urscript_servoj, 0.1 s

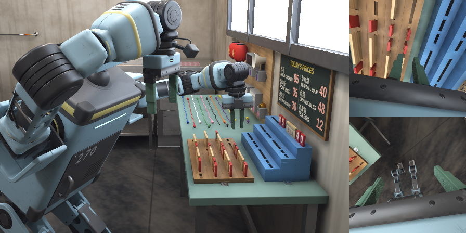R joints 160 30 -86 97 -53 107 -106, 415 -120 333, 0 0 -100, 0 -100 0, 110. L joints 120 73 -71 108 91 -105 -30, 471 419 131, 5 3 -100, 90 42 6, 22. Torso joints 330. Base. Camera 795 -901 541, -39 88 -27, 91 41 -1
servoj([2.7992, 0.5194, -1.4990, 1.6948, -0.9223, 1.8683, -1.8436]) # right
rq_move(0) # right
servoj([2.0993, 1.2666, -1.2430, 1.8819, 1.5966, -1.8281, -0.5233]) # left
rq_move(205) # left
set_torso([0.330])
set_base([0.000, 0.000, 0.0000])

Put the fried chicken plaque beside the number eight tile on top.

servoj([2.0490, 1.2861, -1.2438, 2.0350, 1.6474, -1.7965, -0.3812]) # left
set_base([0.000, 0.000, -0.0001])
